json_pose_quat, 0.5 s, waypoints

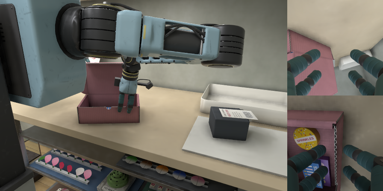R 342 -114 924, 10 25 -96, -86 -47 -21, 24, tips 19 -21 131, 19 20 131, -19 20 131, -19 -19 131. L 490 209 1015, 20 -72 -66, 96 0 29, 43, tips 19 29 131, 19 -29 131, -19 -30 131, -19 29 131. Base. Camera -280 -494 1223, 85 40 -33, 43 -90 1
{"right": {"position": [0.342, -0.114, 0.924], "rotation": [0.134, -0.857, 0.498, 0.020], "gripper": 0.024, "thumb": [0.019, -0.021, 0.131], "index": [0.019, 0.020, 0.131], "middle": [-0.019, 0.020, 0.131], "ring": [-0.019, -0.019, 0.131]}, "left": {"position": [0.490, 0.209, 1.015], "rotation": [0.368, 0.685, 0.603, -0.180], "gripper": 0.043, "thumb": [0.019, 0.029, 0.131], "index": [0.019, -0.029, 0.131], "middle": [-0.019, -0.030, 0.131], "ring": [-0.019, 0.029, 0.131]}, "base": [0.000, 0.000, 0.000]}

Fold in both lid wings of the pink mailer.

{"right": {"position": [0.342, -0.115, 0.905], "gripper": 0.009, "thumb": [0.019, -0.013, 0.131], "index": [0.019, 0.011, 0.131], "middle": [-0.019, 0.012, 0.131], "ring": [-0.019, -0.009, 0.131]}, "left": {"position": [0.491, 0.210, 1.015]}}
